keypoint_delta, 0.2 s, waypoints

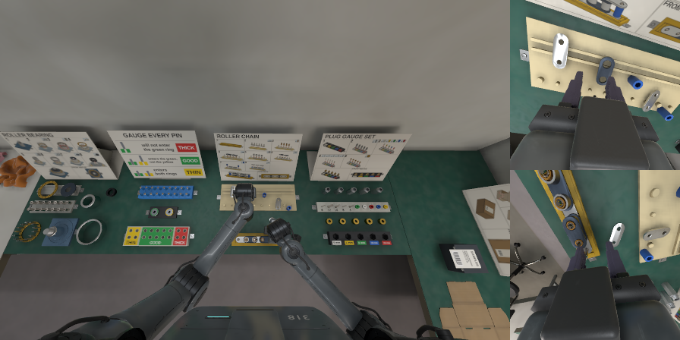R 84 852 19, 0 100 0, 12 0 99, 40. L -44 878 205, -1 98 18, 100 0 6, 45. Base. Head 0 69. Camera 950, 0 93 36, 100 0 0

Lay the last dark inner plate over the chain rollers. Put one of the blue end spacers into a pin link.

R537501546493500508507500492 L520505501500500500500500500 B500500500
